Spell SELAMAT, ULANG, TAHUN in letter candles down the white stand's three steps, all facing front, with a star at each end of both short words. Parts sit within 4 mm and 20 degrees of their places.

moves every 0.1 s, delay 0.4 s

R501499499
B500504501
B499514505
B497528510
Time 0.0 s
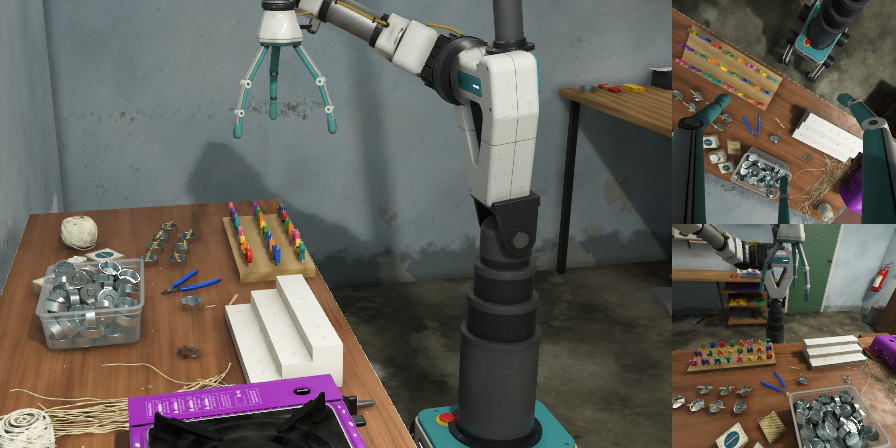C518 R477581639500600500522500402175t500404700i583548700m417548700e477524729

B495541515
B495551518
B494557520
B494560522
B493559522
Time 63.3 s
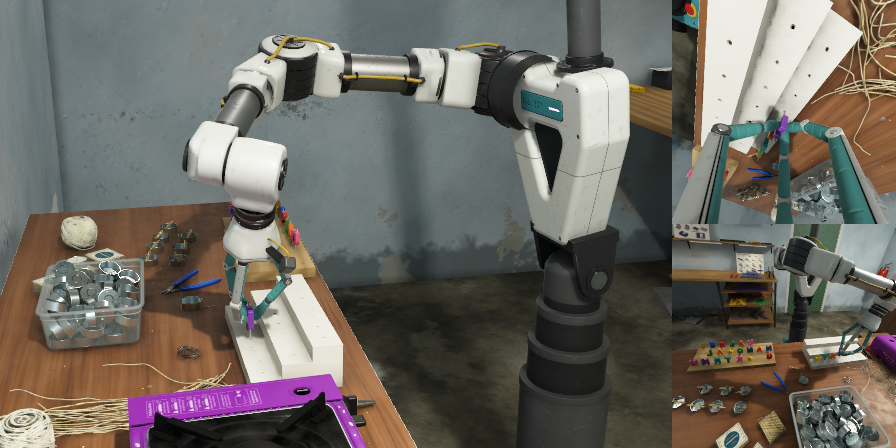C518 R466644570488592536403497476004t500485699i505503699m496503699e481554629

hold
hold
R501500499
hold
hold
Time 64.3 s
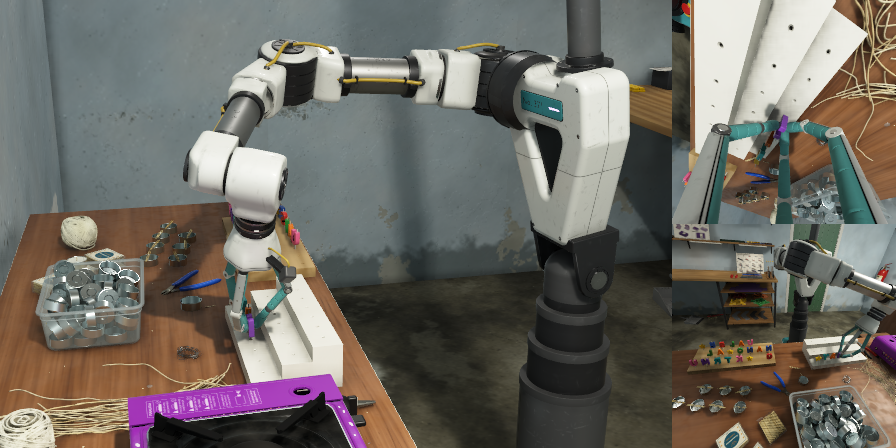C518 R466647570488592536403497476004t500485699i505503699m496503699e481556629

Rt500498500i502501500m498501500
Rt500498500i502501500
Rt500493500i509505500m491505500
Rt500493500i511506500m488507500
Rt500496500m490505500
Rt500500501
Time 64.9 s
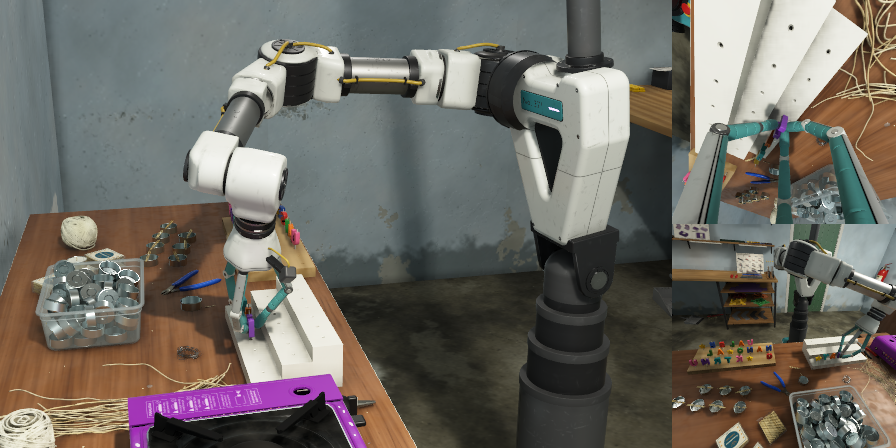C518 R466647570488592536403497476010t500482699i507504700m494504700e481556629

R501497500
R501493500
R501486500
R502476501t500502500
R502468507500502500500
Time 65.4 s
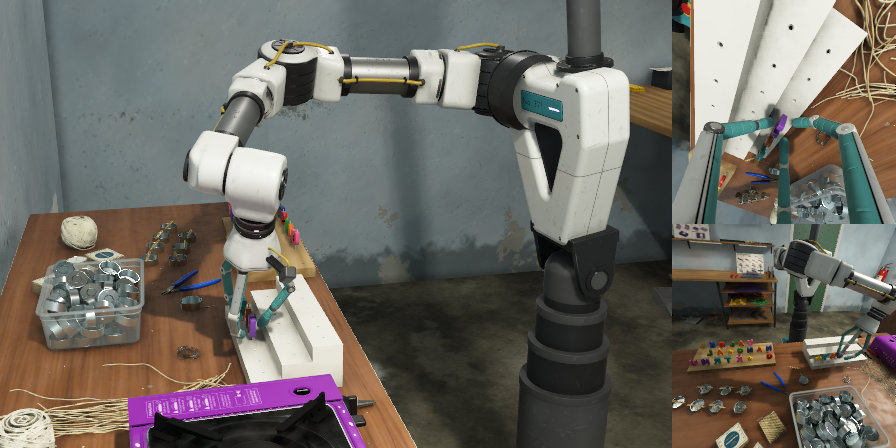C518 R466647570488592536403497476031t500477700i518510700m482510700e481556629

R503465519500507500500
R503470532500515500500
R503479543500524499500
R503488548500531499500
R503494551500537499500
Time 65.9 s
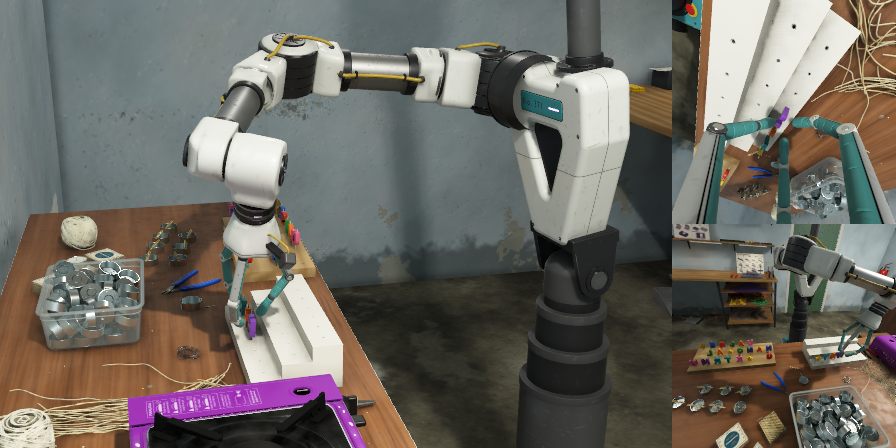C518 R466639571488592536403496477030t500478700i518510700m482510700e481551633

R503497553500540499500
R504498554500541499500
R504499554500541499500e506506557
R505499554500541499500
R506499554499541500500
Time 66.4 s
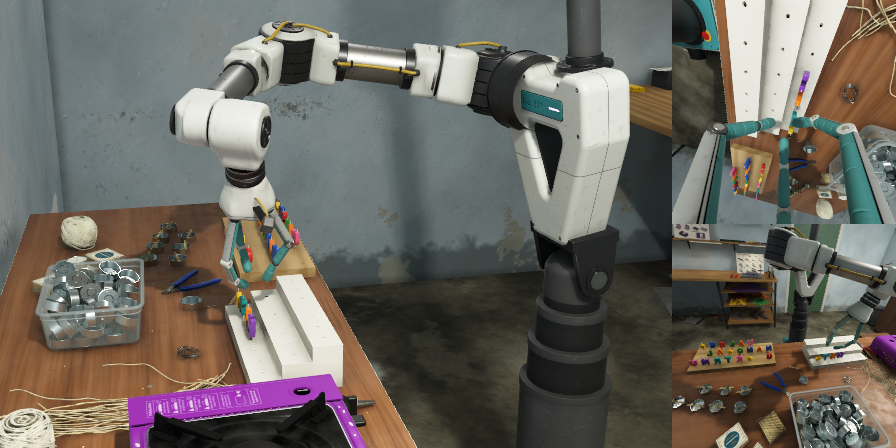C518 R467632588501593537401497511030t500479700i518510700m482510700e480550648

R506498555499541500500
R507499555499540500500
R507499555500540500500
R508499554500541500500
R508498554499541500500e538507563
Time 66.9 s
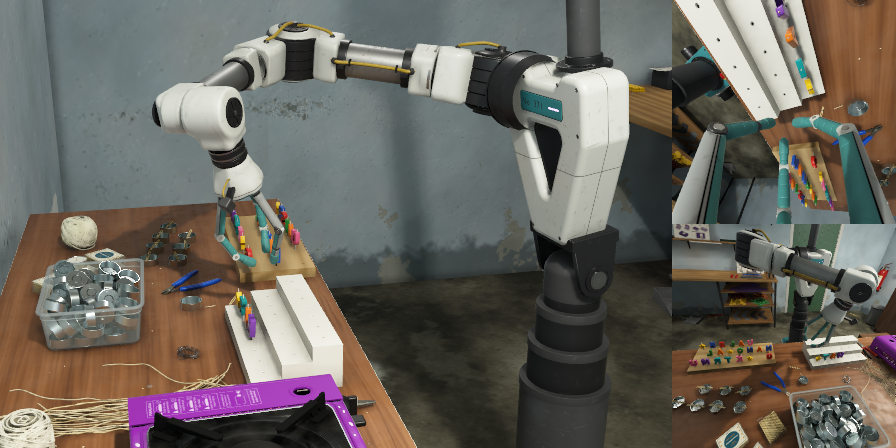C518 R470632610523593529424499565030t500479700i518510700m482510700e483552673

R509498554499541500500e543506561
R510498554499541500500
R511499553500541500500
R511499553500541501500
R511499553500540501500
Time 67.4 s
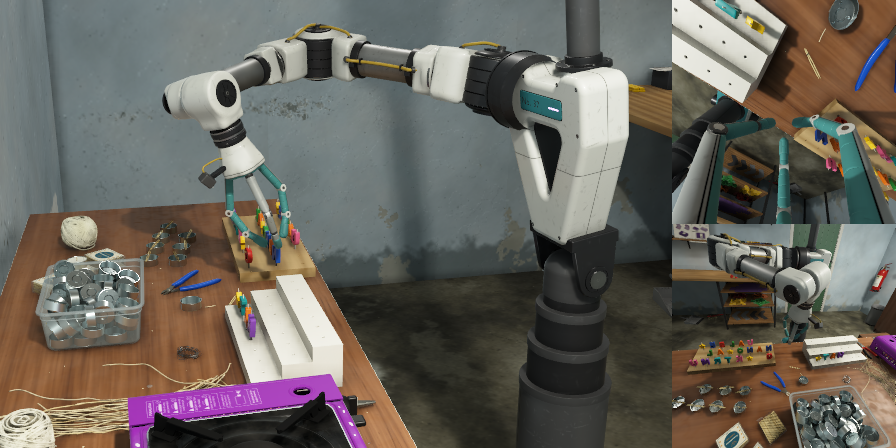C518 R474632635535593507481500598030t500479700i518510700m482510700e500556707

R511499553500540501500
R512499552500540501500
R512499551500541501500
R512501549500540501500e564516527
R511505547500538501500e561518521
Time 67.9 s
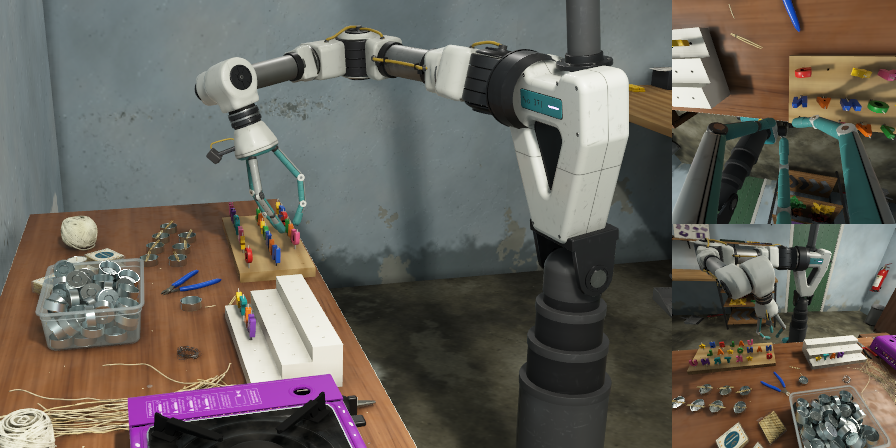C518 R477632654533594487535501594030t500479700i518510700m482510700e518560725

R510510538500533500500
R507515524500526500500
R505516510500518500500
R503513502
R501508499
